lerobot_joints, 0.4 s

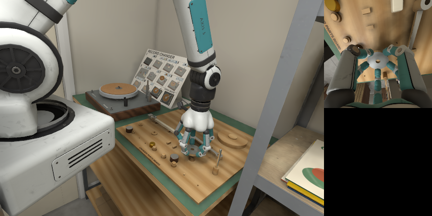R joints 28 29 124 0 27 57, 437 -200 56, 0 0 -100, 10 -100 0, 47, tips 0 -31 146, 31 -10 146, 19 25 146, -19 26 146, -31 -10 146. Torso joints 755. Base. Camera -91 -349 436, 81 43 -41, 50 -86 8
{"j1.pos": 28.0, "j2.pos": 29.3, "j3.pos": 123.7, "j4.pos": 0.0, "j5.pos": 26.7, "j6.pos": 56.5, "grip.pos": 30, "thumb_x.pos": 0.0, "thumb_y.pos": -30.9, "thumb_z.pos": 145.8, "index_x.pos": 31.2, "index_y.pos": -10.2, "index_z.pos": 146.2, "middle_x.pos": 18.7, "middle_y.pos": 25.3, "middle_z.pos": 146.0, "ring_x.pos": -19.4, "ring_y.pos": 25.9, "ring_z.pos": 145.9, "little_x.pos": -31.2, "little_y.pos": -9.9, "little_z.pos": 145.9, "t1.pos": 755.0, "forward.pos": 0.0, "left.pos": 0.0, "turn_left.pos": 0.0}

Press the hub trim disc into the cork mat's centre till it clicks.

{"j1.pos": 18.7, "j2.pos": 21.5, "j3.pos": 124.1, "j4.pos": 0.6, "j5.pos": 34.2, "j6.pos": 66.2, "grip.pos": 20, "thumb_x.pos": 0.0, "thumb_y.pos": -21.9, "thumb_z.pos": 142.1, "index_x.pos": 17.0, "index_y.pos": -5.5, "index_z.pos": 140.4, "middle_x.pos": 10.2, "middle_y.pos": 14.3, "middle_z.pos": 140.4, "ring_x.pos": -10.8, "ring_y.pos": 15.0, "ring_z.pos": 140.2, "little_x.pos": -17.1, "little_y.pos": -5.5, "little_z.pos": 140.0, "t1.pos": 755.0, "forward.pos": 0.0, "left.pos": 0.0, "turn_left.pos": 0.0}
